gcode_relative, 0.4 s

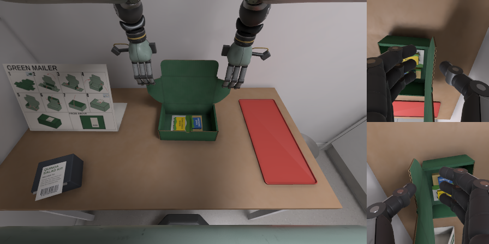R 622 -184 1035, 1 4 -100, -99 11 -1, 34, tips 0 -27 145, 23 25 146, 0 25 147, -23 24 146. L 644 137 1035, 0 -5 -100, 100 -2 1, 34, tips 0 27 145, 23 -25 146, 0 -25 147, -23 -25 147. Base. Head 0 52. Camera 132 -1 1406, 61 0 -79, 0 -100 0

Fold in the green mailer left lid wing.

T1 G91 G1 X18.2 Y2.9 Z-27.5 A0.1 B-0.2 C4.5 S33.9
T2 G91 G1 X1.7 Y0.9 Z-38.1 A0.0 B-0.1 C-0.2 S27.6
T2 M100 (thumb) 0.0 -4.4 -0.1
T2 M100 (index) 0.0 2.3 0.4
T2 M100 (middle) 0.0 4.4 -0.1
T2 M100 (ring) 0.0 3.6 0.8
